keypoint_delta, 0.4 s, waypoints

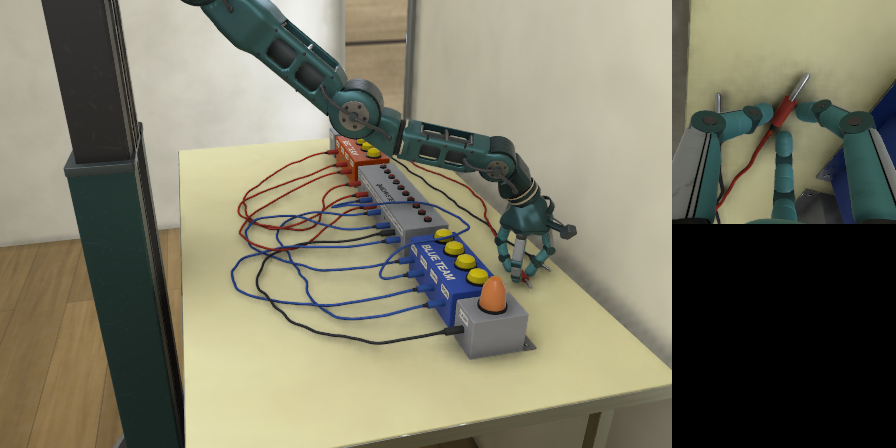R 352 620 1031, 0 100 -1, -100 0 -9, 27, tips 0 -21 152, 19 11 152, -19 11 153. Base. Camera 1417, 0 45 89, 100 1 0

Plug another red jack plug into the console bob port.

R500500500486500499513500501t500506501i494496500m507496500 B500500500
